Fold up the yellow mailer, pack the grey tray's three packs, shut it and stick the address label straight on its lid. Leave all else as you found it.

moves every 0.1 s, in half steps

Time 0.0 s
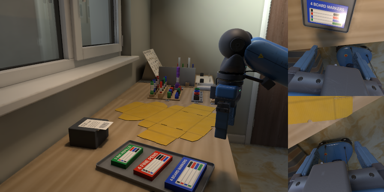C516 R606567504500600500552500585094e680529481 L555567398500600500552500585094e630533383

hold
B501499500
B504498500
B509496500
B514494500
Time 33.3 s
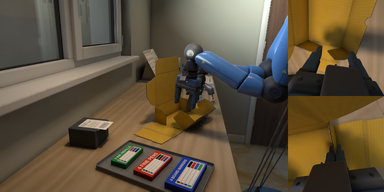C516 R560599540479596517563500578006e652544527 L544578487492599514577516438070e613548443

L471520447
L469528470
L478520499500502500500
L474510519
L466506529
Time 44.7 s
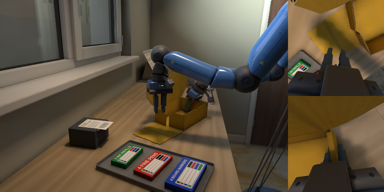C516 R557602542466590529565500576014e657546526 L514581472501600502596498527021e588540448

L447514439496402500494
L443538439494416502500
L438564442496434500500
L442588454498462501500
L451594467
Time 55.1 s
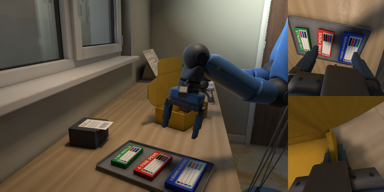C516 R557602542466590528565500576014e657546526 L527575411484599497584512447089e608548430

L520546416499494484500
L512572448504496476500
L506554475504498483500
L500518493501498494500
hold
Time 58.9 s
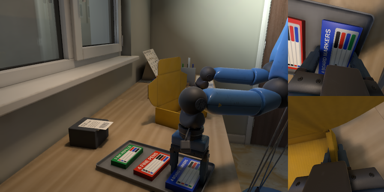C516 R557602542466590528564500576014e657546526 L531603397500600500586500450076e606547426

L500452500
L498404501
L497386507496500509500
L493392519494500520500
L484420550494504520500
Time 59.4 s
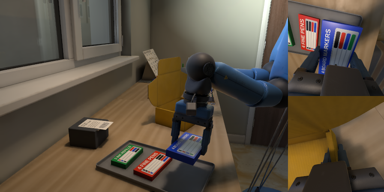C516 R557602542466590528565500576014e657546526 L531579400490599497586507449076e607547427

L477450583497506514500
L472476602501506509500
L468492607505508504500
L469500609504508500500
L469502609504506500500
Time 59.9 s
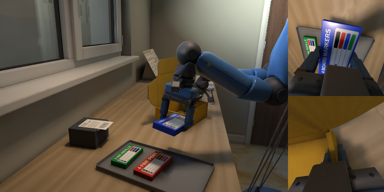C516 R557602542466590528565500576014e657546526 L523574428485599498582511444076e606547432

L468500610506508501500
L468500610504508500500
L470500611503508493500
L472500610503508489500
L487500610503506493500
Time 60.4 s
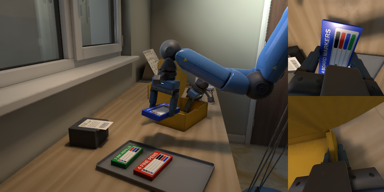C516 R557602542466589528564500576014e657546526 L515574458490599502578509438076e596544440

L505502610503504498500
L530502604
L551504596503502498500
L562506591
L564506590503500498500
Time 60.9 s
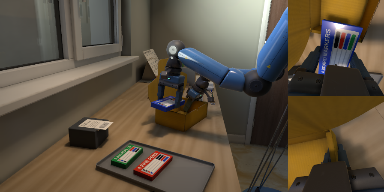C516 R557602542466589528564500576014e657546526 L527576486491599504577510437076e598544448

L566504591503500498500
L566506591503500498500
L566506591503500498500
L559510583502500496500
L536534550495500489500
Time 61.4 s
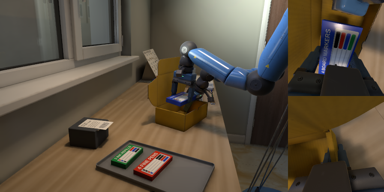C516 R557602542466589528564501576014e657546526 L544577508492600506577510437076e605545454

L511560517488500484500
L498572501491500489500
L497572499
L499572498
L500568500
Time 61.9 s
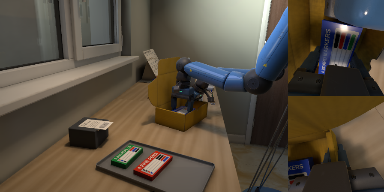C516 R557602542466589529565500576014e657546526 L545598510500600500578500437076e604544456

L500550500
L498530501500500500514
L497514499
hold
hold
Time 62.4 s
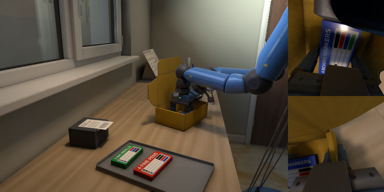C516 R557602542466589528565500576014e657546526 L545604510500600500578500437090e604544456

L500500500
hold
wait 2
L498450501
L497402499504500502500
L493386493507500507500
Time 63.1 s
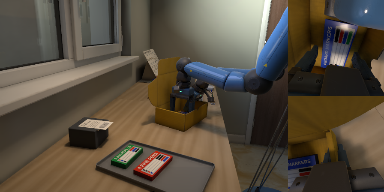C516 R557602542466589528565500576014e657546526 L545593510499600501578502437090e604544456

L486394481509500511496
L464424454509500511500
L441456426507500512493
L430480412503500508500
L428494408498500504500
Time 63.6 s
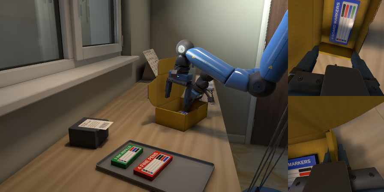C516 R557602542466589528565500576014e657546526 L534575495489599508577514438083e603545450

L428498408493500497497
L430500407493500493494
L433500405494500494500
L440500401
L453500395497496499500
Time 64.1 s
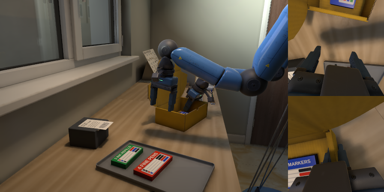C516 R557602542466589529565500576014e657546526 L516575468493600504577508437077e592542445

L466500389496494500500
L478502386496494500500
L485502386497494499500
L487504385496494498500
L487504385496494498500
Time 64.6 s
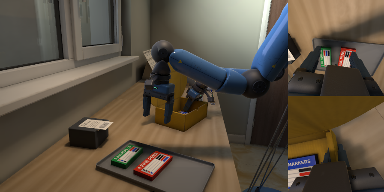C516 R557602542466589528564500576014e657546526 L510575437494600502581506441077e589541435

L487506385496494498500
L488514391496494498500
L491546418498496494500
L494572449499496491500
L498554478500498493500
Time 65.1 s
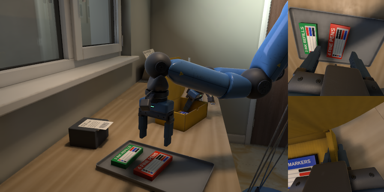C516 R557602542466589529564500576014e657546526 L508584412499600500583501445077e585539426

hold
L498502501
hold
L498506501
L497538499
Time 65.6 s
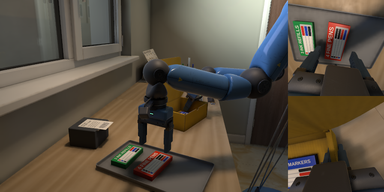C516 R557602542466589528564500576014e657546526 L507587411500600500584500445077e585539426

L497572499497498499500
L500570500
L500552500
L500532500
L500518500
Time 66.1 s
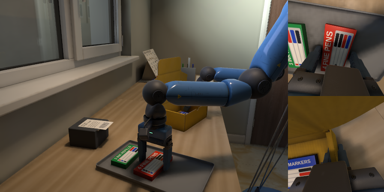C516 R557602542466589529564500576014e657546526 L507602411500600499584499446077e585539426

L498508501
hold
hold
L500500500500500500496
hold
hold
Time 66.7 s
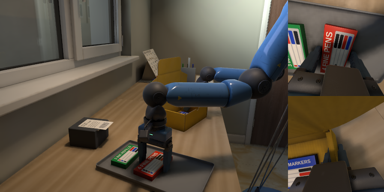C516 R557602542466589528564500576014e657546526 L507603411500600499584500446075e586539426

L498500501500500500496
L498500501500500500496
L498500501500500500496
L498500501500500500496
L500502500500500500496
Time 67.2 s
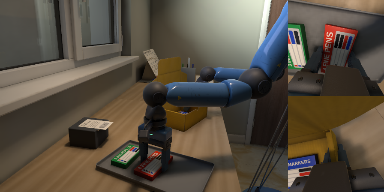C516 R557602542466589528564500576014e657546526 L507603411500600499584500446066e586539426

L500502500500500500496
hold
L498502501500500500496
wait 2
L498450501
L498398501
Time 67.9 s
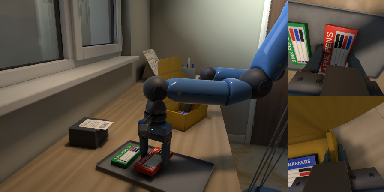C516 R557602542466589529564500576014e657546526 L507596411499600499584500446064e586539426

L500380512
L502388529500502500500
L503422564499504510500
L506460600499506517500
L511484618501508513500
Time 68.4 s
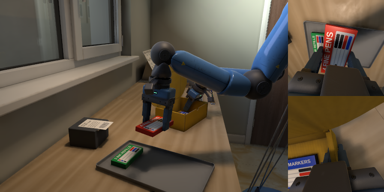C516 R557602542466589529564500576014e657546526 L509575428491600499582507443064e589541431

L510494621502508506500
L509502622503506501500
L510502624503506498500
L516502622504508500500
L525502619504506500500
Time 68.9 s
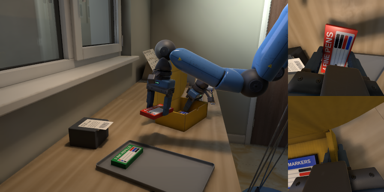C516 R557602542466589529564500576014e657546526 L513575461490599501578509438064e592542442

L542504611
L554504605503502498500
L564506602
L569506598503502498500
L571506597503500498500
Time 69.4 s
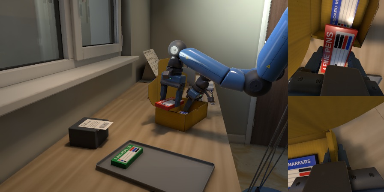C516 R557602542466589529564500576014e657546526 L529576489491600504577510437064e599544449

L572506596505500497500
L572508596
L566512591502500496500
L538540556495500489500
L510572520488500484500
